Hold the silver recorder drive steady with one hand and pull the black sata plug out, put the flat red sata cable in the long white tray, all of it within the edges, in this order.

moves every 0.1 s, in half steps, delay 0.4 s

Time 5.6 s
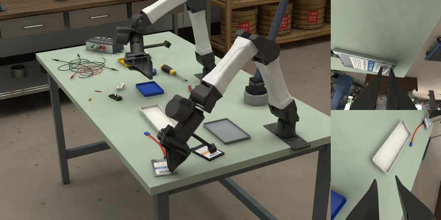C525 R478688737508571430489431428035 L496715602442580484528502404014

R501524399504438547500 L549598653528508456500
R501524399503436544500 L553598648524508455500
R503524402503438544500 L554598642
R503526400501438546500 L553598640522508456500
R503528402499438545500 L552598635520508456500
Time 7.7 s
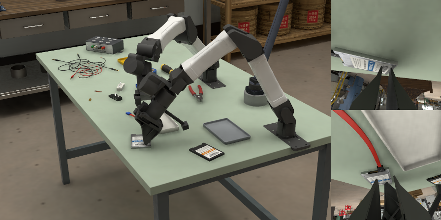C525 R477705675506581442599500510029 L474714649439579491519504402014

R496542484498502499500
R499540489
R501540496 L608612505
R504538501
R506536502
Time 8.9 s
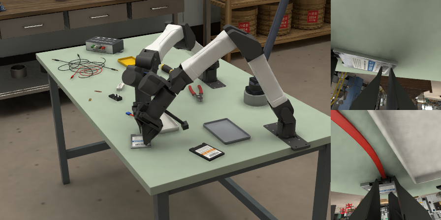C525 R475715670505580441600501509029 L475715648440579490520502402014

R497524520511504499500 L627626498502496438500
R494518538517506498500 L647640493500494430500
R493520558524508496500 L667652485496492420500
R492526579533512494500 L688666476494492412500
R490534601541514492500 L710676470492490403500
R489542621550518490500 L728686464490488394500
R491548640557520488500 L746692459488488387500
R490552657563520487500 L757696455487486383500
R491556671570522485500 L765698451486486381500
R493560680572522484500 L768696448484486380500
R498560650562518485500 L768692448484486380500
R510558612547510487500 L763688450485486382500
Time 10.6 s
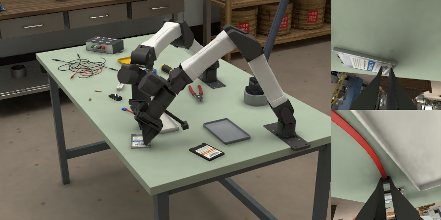C525 R471715683503588453600497501013 L476717647443581489521501402014

L608612507503498447500
L608612507
hold
R505492503 L609612501
R501468504499498498500 L618612483502496445500
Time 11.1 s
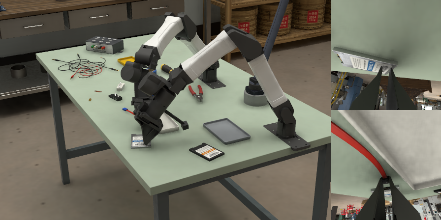C525 R473715681504581441600501509013 L475715648440579489521502402014

R498440506 L629612463498492444500
R497408503496498501500 L645612434497490441500
R491384504491498502500 L659612405495486441500
R489364510 L666610394497484439500
R490354516489496503500 L665608404501486440500
R494354523489494503500 L660606418504490443500
R500360531487494501500 L660604424506490444500
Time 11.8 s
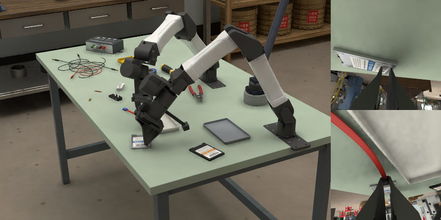C525 R473711682506582442600499509013 L475715646440579489521502402014

R504374534488496499500 L658602425508490444500
R504394532488496499500 L655602429510490447500
R502428523489498501500 L650600438512490447500
R504464516491500502500 L645600449512490447500
R511472520492500500500 L636598463513490450500
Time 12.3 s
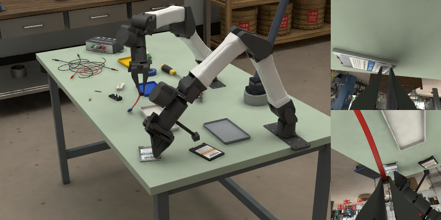C525 R472679686507578437599500512013 L485715622441579483527500404014

R519450523487498501500 L627598473
R520442520489496501500 L619598486
R521452514496494499500 L613598496
R522468510 L606598505514492452500
R521484506498496499500
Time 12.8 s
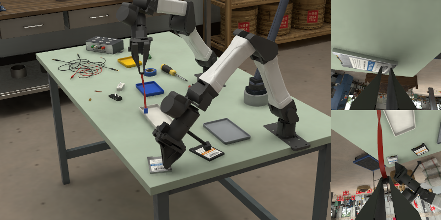C525 R473664692508572431599502513013 L493715605441579481529499404014

R526504503499496498500
R531506500497494497500
R531498500
R529488499492496500500
R525486500491498502500
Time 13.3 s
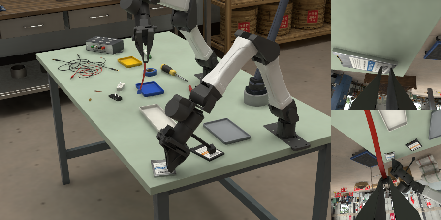C525 R477655695510570429599502516013 L496715601442579482530500405014

R520488501
hold
hold
hold
hold
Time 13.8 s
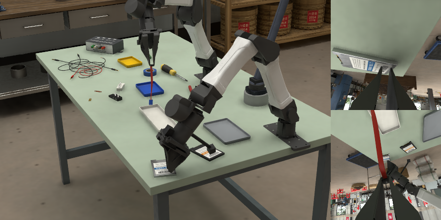C525 R483658695513569429598500518013 L496715601442579482530500405014

hold
hold
hold
hold
hold
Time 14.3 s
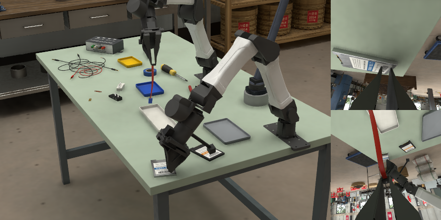C525 R484658695513569428598501519013 L496715601442579482530500405014

hold
R505500503 L550552515508498475500
R507510506 L509510515505502495500
R510526511 L500486515504504499500
R510538511 L507464512
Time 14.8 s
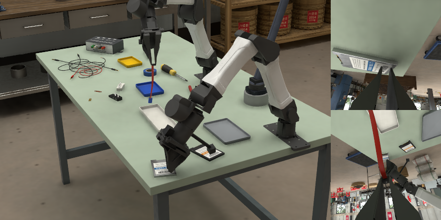C525 R484658695513569428598501519013 L496715601442579482530500405014

R513556499498498501500 L519434515
R513566483499498502500 L528406518499500502521
R516570463505500503500 L540396523
R524566448509500504500 L550408530496502507530
R527574437514500504500 L557434533
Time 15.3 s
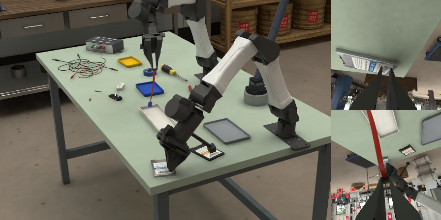C525 R485663697513569429598500518013 L495714602441579484528502404014

R524584438516500500500 L557460533501500498520
R521588441516500500500 L547476527
R518582445514500504500 L536484520
R512572460510500503500 L522488510
R505562472505500503500
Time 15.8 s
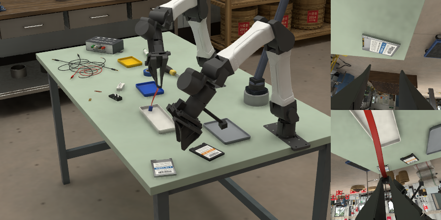C525 R489680688512572432598502519013 L506694608440579484528501404055

R503550482504500501500 L508496502
R498542491504502501500
R501532498
L508498502
R504520501
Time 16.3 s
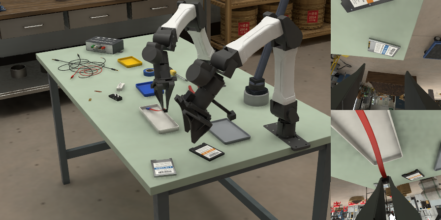C525 R493698678511579440598501520013 L512691612442580484528502404075

hold
R504520501
R504528499
R504540499
R504554499
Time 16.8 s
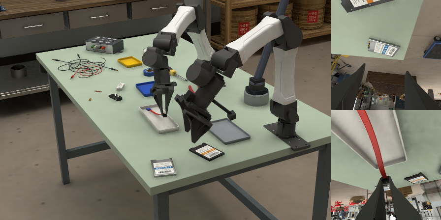C525 R493701677510579440598502519013 L512691612442580484528502404075

R502562499
R502560499
R505552497
R505542497
R504534499
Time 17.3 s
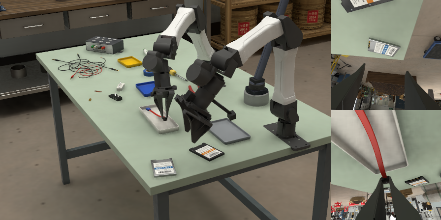C525 R493706677510580440598502519013 L512691612442580484528502404075

R504528501
R503522503
hold
hold
R505520505504500499510
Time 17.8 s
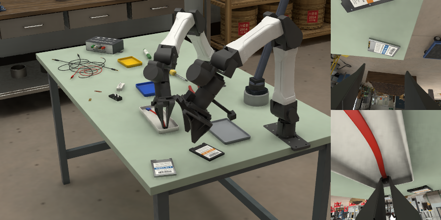C525 R493714676510579440598502519013 L512691612442580484528502404075

hold
R505522505
hold
R505508505
R505484505
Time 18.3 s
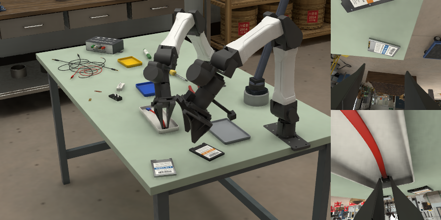C525 R493714676510579440598502519023 L512691612442580484528502404075

R498456516504504499500
R486424529502508501500
R476412552498516501500
R459418572493528504500
R448438590491538504500
R447458600493542504500
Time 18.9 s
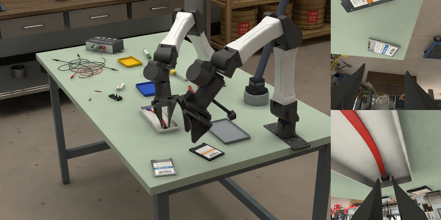C525 R493712677510581442598501518023 L512691612442580484528502404075

R451470601495540503500
R455474600498538501500
R453472601498538501522
R451468601495540503500
R455470594495538503522
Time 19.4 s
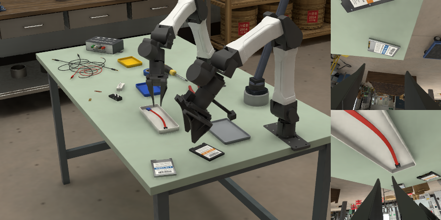C525 R484698695496579439600502496023 L512691612442580484528502404075

R460472583495532503500
R469478564495524503515
R479484548497518503500
R487490534498514501500
hold
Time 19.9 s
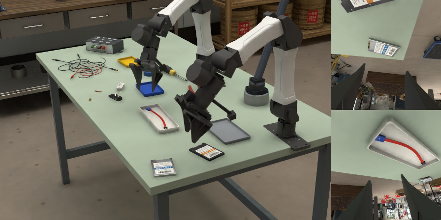C525 R473692719476578442593503465060 L512691612442580484528502404075

hold
hold
hold
hold
hold
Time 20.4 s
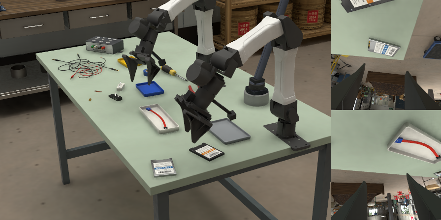C525 R468689729468577444588503453075 L512691612442580484528502404075

hold
hold
hold
hold
hold
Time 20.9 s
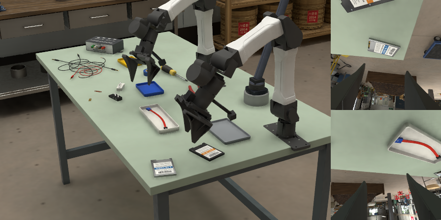C525 R468689729468577444588503452075 L512691612442580484528502404075

hold
hold
hold
hold
hold
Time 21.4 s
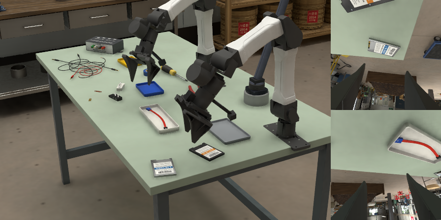C525 R468689729468577444588503452075 L512691612442580484528502404075

done
